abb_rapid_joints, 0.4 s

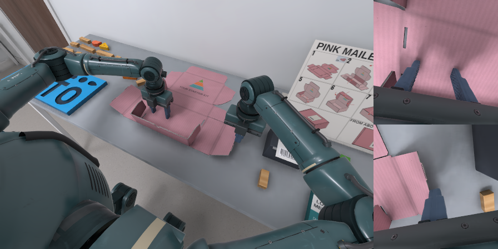R joints 84 53 -85 101 86 -93 49, 466 -265 818, -1 -3 -100, -3 -100 3, 0. L joints 82 23 -90 90 83 -87 67, 472 59 775, 1 0 -100, -1 -100 0, 59. Torso joints 262. Base. Camera 114 -257 1303, 53 29 -80, 46 -89 -1
T_ROB_R: MoveAbsJ [84.3,53.2,-84.7,100.7,86.0,-92.9,49.0], vmax, fine, tool0;
T_ROB_R: g_MoveTo 0.0;
T_ROB_L: MoveAbsJ [82.2,22.5,-89.6,90.2,82.6,-87.4,67.4], vmax, fine, tool0;
T_ROB_L: g_MoveTo 59.1;
Set_torso [262.2];
Set_base [0.0,0.0,0.0];

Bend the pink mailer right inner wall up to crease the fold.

T_ROB_R: MoveAbsJ [85.5,50.1,-83.5,100.5,87.6,-94.4,51.7], vmax, fine, tool0;
T_ROB_R: g_MoveTo 0.1;
T_ROB_L: MoveAbsJ [81.3,22.0,-90.4,89.5,81.9,-86.6,67.3], vmax, fine, tool0;
T_ROB_L: g_MoveTo 60.3;
Set_torso [261.1];
